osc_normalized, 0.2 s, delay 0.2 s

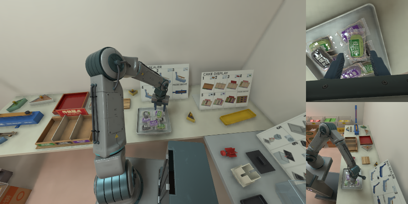R -81 -465 103, -1 1 -100, -99 16 1, 51. Base. Head -86 46. Camera -71 69 723, 5 -69 -72, -100 -7 0

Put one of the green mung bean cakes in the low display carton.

[0.001, 0.001, -0.130, 0.000, 0.000, 0.000, 0.07, 0.000, 0.000, 0.000, 0.000, 0.000]
